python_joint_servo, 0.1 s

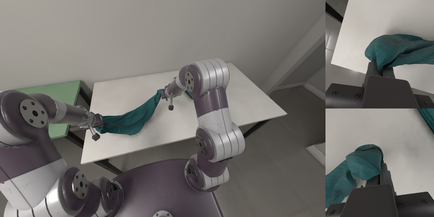R joints -3 15 24 106 8 -2 -7, 549 -168 1019, 60 2 -80, 3 -100 0, 8. L joints 11 2 24 121 6 11 -8, 420 256 1011, 37 5 -93, 16 -99 1, 11. Torso joints 721. Base. Camera 16 -17 1589, 60 -14 -79, -23 -97 0
right.servo_j([-0.045, 0.259, 0.421, 1.844, 0.138, -0.033, -0.128])
right.gripper.move(0.008)
left.servo_j([0.199, 0.039, 0.420, 2.117, 0.112, 0.184, -0.142])
left.gripper.move(0.011)
torso.move(0.721)
base.move(0.000, 0.000, 0.000)

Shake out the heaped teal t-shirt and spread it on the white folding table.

right.servo_j([-0.090, 0.374, 0.435, 1.734, 0.151, -0.087, -0.134])
right.gripper.move(0.004)
left.servo_j([0.229, 0.087, 0.462, 2.101, 0.141, 0.143, -0.186])
left.gripper.move(0.006)
